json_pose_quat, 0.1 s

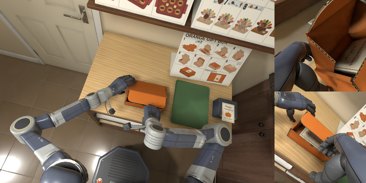R 384 -13 1101, -4 0 -100, 99 11 -4, 53, tips 15 13 125, 21 81 126, 4 81 126, -12 82 122, -27 83 109. L 566 114 994, 47 -39 -79, -61 50 -62, 83, tips 16 2 124, 21 -97 125, 4 -96 125, -13 -96 122, -28 -97 106. Base. Camera 207 63 1876, 36 -1 -93, 23 -97 9
{"right": {"position": [0.384, -0.013, 1.101], "rotation": [0.012, -0.668, -0.744, 0.014], "gripper": 0.053, "thumb": [0.015, 0.013, 0.125], "index": [0.021, 0.081, 0.126], "middle": [0.004, 0.081, 0.126], "ring": [-0.012, 0.082, 0.122], "little": [-0.027, 0.083, 0.109]}, "left": {"position": [0.566, 0.114, 0.994], "rotation": [0.139, -0.402, 0.856, -0.295], "gripper": 0.083, "thumb": [0.016, 0.002, 0.124], "index": [0.021, -0.097, 0.125], "middle": [0.004, -0.096, 0.125], "ring": [-0.013, -0.096, 0.122], "little": [-0.028, -0.097, 0.106]}, "base": [0.000, 0.000, 0.000]}

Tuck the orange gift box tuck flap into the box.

{"right": {"position": [0.383, 0.008, 1.084], "rotation": [0.022, -0.673, -0.739, 0.025], "gripper": 0.054, "thumb": [0.015, 0.012, 0.125], "index": [0.021, 0.080, 0.126]}, "left": {"position": [0.565, 0.114, 0.993], "rotation": [0.138, -0.401, 0.857, -0.293], "gripper": 0.081, "thumb": [0.015, 0.003, 0.124], "index": [0.021, -0.091, 0.126], "ring": [-0.013, -0.097, 0.122]}}
